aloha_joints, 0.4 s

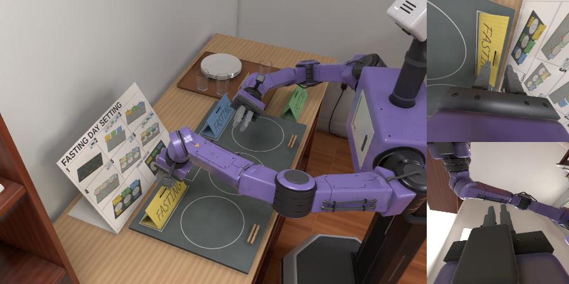R joints 46 45 133 116 115 34 -91, 482 17 296, 17 98 4, -86 17 -48, 14. L joints 100 21 72 61 -63 -73 -47, 701 126 134, 34 -10 -93, 89 -28 36, 32. Torso joints 716. Base. Camera 464 930 1094, 8 -72 -69, -99 -11 0
[1.737, 0.372, 1.256, 1.063, -1.093, -1.281, -0.821, 0.34, 0.799, 0.784, 2.313, 2.021, 2.016, 0.598, -1.596, 0.15, 0.716, 0.000, 0.000, 0.000]

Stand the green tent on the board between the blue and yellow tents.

[1.757, 0.380, 1.260, 1.077, -1.079, -1.304, -0.809, 0.34, 0.799, 0.785, 2.313, 2.021, 2.015, 0.597, -1.595, 0.15, 0.716, 0.000, 0.000, 0.000]
